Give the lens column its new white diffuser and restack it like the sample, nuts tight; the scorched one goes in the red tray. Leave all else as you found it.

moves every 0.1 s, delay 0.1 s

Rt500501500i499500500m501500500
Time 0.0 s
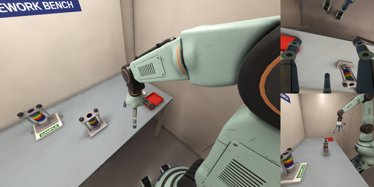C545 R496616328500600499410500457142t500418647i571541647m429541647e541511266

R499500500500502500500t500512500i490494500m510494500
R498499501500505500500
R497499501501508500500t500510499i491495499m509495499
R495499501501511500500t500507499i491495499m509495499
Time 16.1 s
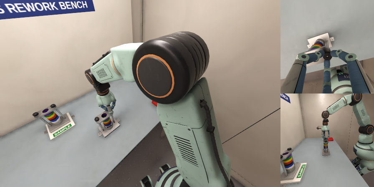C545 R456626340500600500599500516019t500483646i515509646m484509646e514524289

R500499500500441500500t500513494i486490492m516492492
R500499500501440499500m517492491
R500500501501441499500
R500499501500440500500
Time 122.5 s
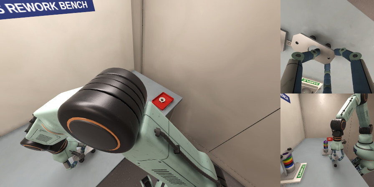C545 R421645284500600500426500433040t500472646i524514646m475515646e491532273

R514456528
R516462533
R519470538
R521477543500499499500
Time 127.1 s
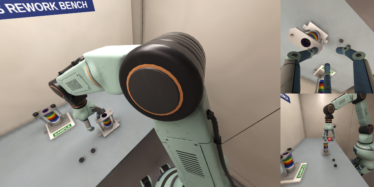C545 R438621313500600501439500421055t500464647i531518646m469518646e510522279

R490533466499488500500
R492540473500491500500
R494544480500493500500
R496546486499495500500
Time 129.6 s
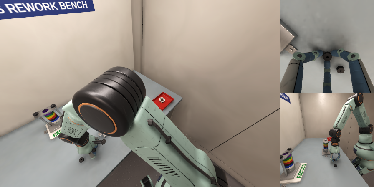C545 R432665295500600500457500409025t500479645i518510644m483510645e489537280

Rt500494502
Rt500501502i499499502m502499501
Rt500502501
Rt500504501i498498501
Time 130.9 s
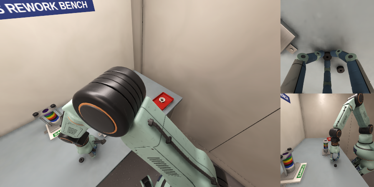C545 R432664295500600500457500409019t500483646i515509646m485509646e489537280

R500491499
R500479500
R500468501
R501458502
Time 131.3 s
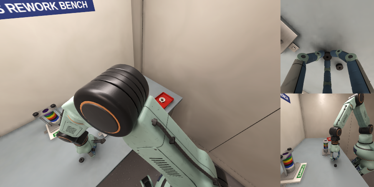C545 R433660294500600500457500410019t500483646i515509646m485509646e491534279

R502452504500499500500
R506451509500498499500
R509453517500496499500
R513458525500494500500
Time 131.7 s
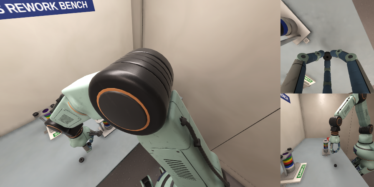C545 R434638298500600500460500409019t500483646i515509646m485509646e504524277

R516463532500493500500
R518469537500492499500
R520476540500491499500
R521482543500491499500
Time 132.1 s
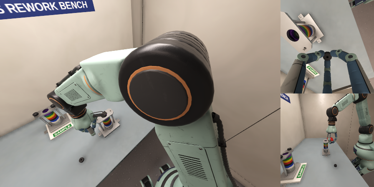C545 R441623312500600500470500405019t500483646i515509646m485509646e513521279

R523487544501490500500
R523494544501490500500
R521501542501491499500
R516508534500492499500
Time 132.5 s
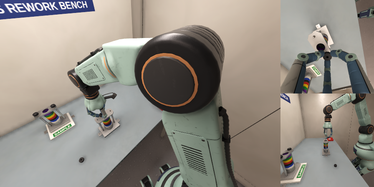C545 R450618328499600500483500401019t500483646i515509646m485509646e516521283

R512512524500494500500
R507511513501497500500
R503508505
R500505501
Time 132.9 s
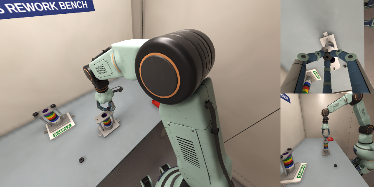C545 R455622339500600499492499400019t500483646i515509646m485509646e515523287

hold
hold
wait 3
R501501500
R501503500
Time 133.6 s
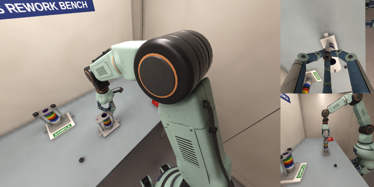C545 R456623340500600500492500400019t500483646i515509646m485509646e515523288

R500504500
R500504500
R500504500
R500505500
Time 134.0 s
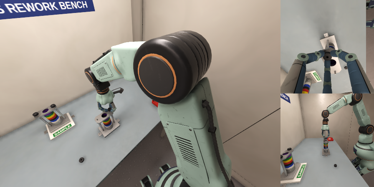C545 R456625340500600500492500400019t500483646i515509646m485509646e515524288

hold
hold
R500501500
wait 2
R500501500500508500500
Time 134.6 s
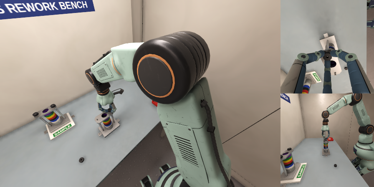C545 R456626340500600500492500400019t500483646i515509646m485510646e514524288

R500501500500519500500t500511495i485492492m515490491
R500501500500534500500
R500501500499548500500
R500501500499554500500
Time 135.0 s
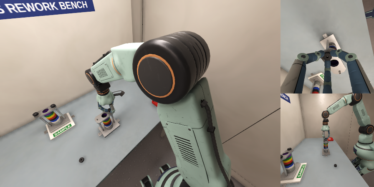C545 R456626340500600500464500407019t500483646i516508646m485510646e514524288

R500501500500556500500
R500501500500555500500
R500501500500555501500i484493492m514489492
R499501500500554501500
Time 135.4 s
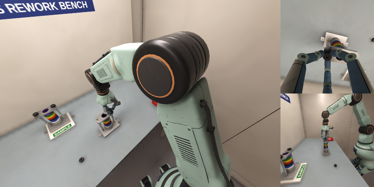C545 R456626340500600500407500463019t500483646i516508646m485510646e514524289

R499501500499555501500
R499501501499555500500
R500501501500555500500
R500501501500555501500
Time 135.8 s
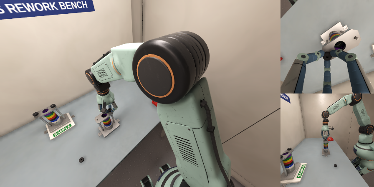C545 R456626340500600500415500553019t500483646i515508646m485509646e514524289

R500501501500555501500
R499501501500555500500
R499501501500555500500
R500501501500556501500
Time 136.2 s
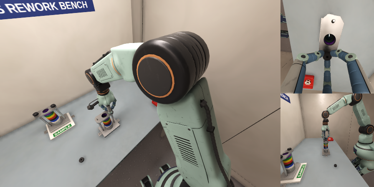C545 R456626340500600500470500596019t500483646i515508646m485509646e514524289

R500501501500555501500
R500501501500554501500
R500501501500555501500
R500501501500555500500
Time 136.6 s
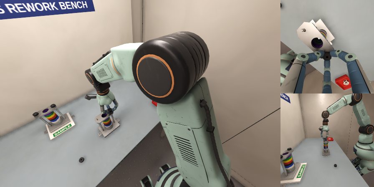C545 R456626340500600500559500581019t500483646i515508646m485508646e514524289

R500501501499556500500
R500501501500555501500
R500501501500555501500
R500501500500555500500
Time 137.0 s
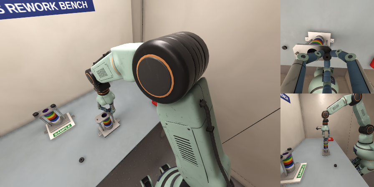C545 R456626340500600500599500510019t500483646i515508646m485508646e514524289

R500501500500551500500
R500501501500532500500
hold
hold
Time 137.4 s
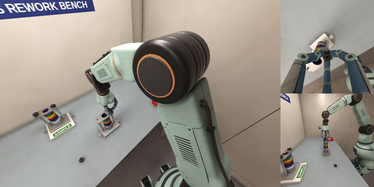C545 R456626340500600500589500454019t500483646i515508646m484508646e514524289

hold
R500500500500498500500t500506497i493497496m508495496
R500499500500493500500t500499500i499500500m501500500
R500500500500473500500t500498500i502501500m498501500
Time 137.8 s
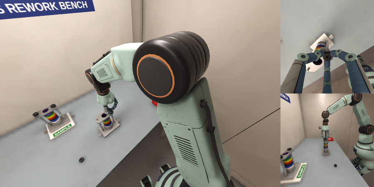C545 R456626340500600500590500456020t500482646i515509646m484509646e514524288

R500500501500452500500t500496500i503502500m497502500
R500500500500443500500
R500500500501441500500
R500500500501440500500i501500500
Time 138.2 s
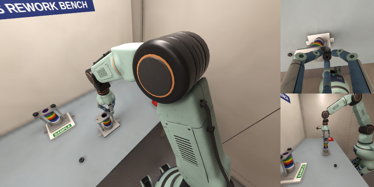C545 R456626340500600500595500532027t500478646i518511646m481510646e514524288

R500500500501440499500t500499500i501500500m499501500
R499500500500440499500
R499500500500440499500i501501500
R500500500500439500500i501501501
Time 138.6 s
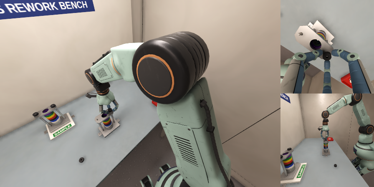C545 R456626340500600500544500590029t500477646i519511646m480511646e514524288

R501500500500440500500
R501500500500441500500
R500500500500441500500
R500500500501440499500
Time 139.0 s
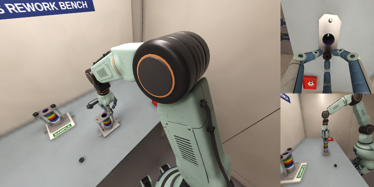C545 R456626340500600500457500590030t500477646i520512647m480511646e514524288

R500500500501440499500
R499500500500441500500
R500500500500441500500
R500500500500440499500
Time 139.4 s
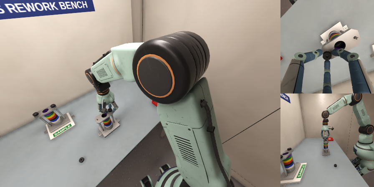C545 R456626340500600500402500522030t500477646i520512647m480511646e514524288

R500500500501441499500
R500500500501440500500
R500500500500441500500
R500500500500441499500
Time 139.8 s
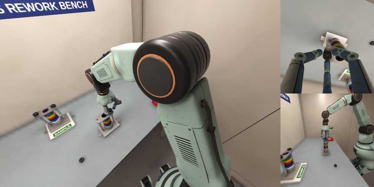C545 R456626340500600500422500438030t500477646i520512647m480511646e514524288

R500500500500441499500
R500500500500440500500
R500500500501440500500
R500500500501441500500
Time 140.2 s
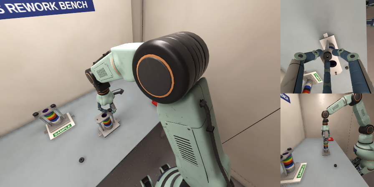C545 R456626340500600500511500401030t500477646i520512647m480511646e514524288

R500500500500444500500
R500500500500465500500
hold
hold
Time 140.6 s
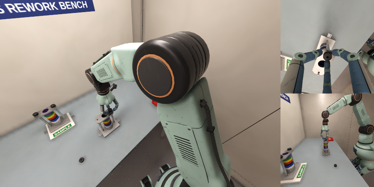C545 R456626340500600500560500420030t500477646i520512647m480511646e514524288

hold
Rt500505500i495497500m504498500
R500500500500501500500
R500500500500502500500t500505500i495497500m504498500
R500500500500506500500t500505500i499499499m504498500
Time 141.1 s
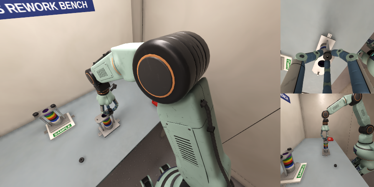C545 R456626340500600500560500420023t500481646i517510647m482510646e514524288

R500500500500526500500t500502499i496497498m503499499
R500500500500547500500t500506497i490494495m508495496
R500500500500557500500t500510495i484492492m513491492
R500500500499560500500t500512494i482491490m515490491
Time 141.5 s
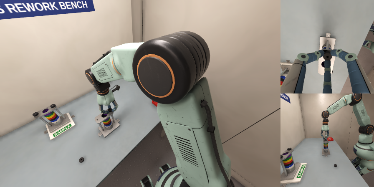C545 R456626340500600500526500403020t500482646i516509647m484510647e514524288

R500500500499560501500
R500500500500560501500
R500499500500560500500i482492491m514490492
R500499500499560500500
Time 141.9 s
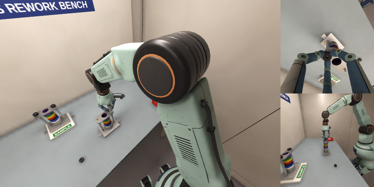C545 R456626340500600500440500420019t500483646i516508646m485509646e514524288

R500500500500559500500
R500500500500559500500
R500500500500560501500
R500500501500561501500
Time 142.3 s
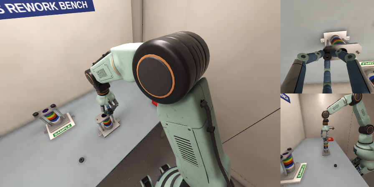C545 R456626340500600500400500495019t500483646i515509646m485509646e514524288

R500499501499559501500
R500499501499560501500
R500500501500560500500
R500500500500559500500
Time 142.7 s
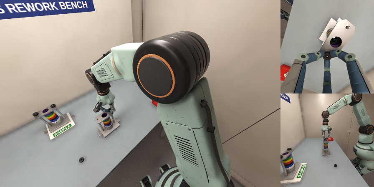C545 R456626340500600500444500583019t500483646i515508647m485509646e514524288

R500500500500559501500
R500500501500559501500
R500499501499560500500
R500499500499559500500
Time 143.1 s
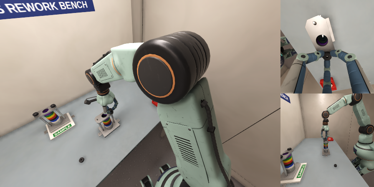C545 R456626340500600500518500598019t500483646i515508646m485508646e514524288

R500500500500560500500
R500500500500559500500
R500500500500560501500
R500500500500560501500
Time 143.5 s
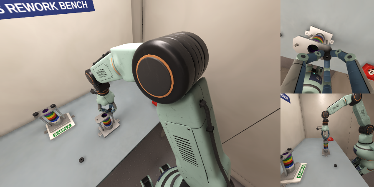C545 R456626340500600500593500537019t500483646i515509646m484508646e514524289

R500499500500560500500
R500500500500556500500
R500500500500535500500
R500499500500513500500
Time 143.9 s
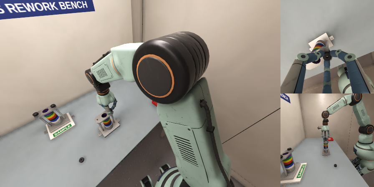C545 R456626340500600500593500463019t500483646i515509646m484508646e514524288

Rt500510495i486493493m513493493
Rt500508496i489495494m510494494
Rt500506497i491496496m508496496
R500499500500499500500t500502499i497498499m503498499
R500499500500494500500t500499500i501500500m499500500
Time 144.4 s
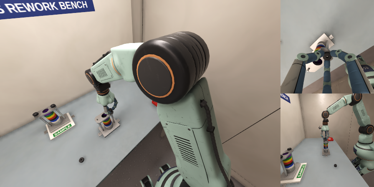C545 R456626340500600500588500453020t500482646i515509647m484509646e514524288

R500499500500474500500t500497500i502501500m498501500
R500500500500452500500t500496500i503502500m497502500
R500500500500442500500
R500500500500441500500t500499500i503501500
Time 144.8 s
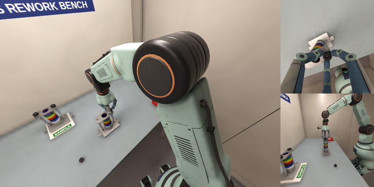C545 R456626340500600500600500500026t500479646i518511647m481510646e514524288

R500500500500440500500t500499500
R500500500501441499500
R500500500501441499500m500501500
R500500500500440500500
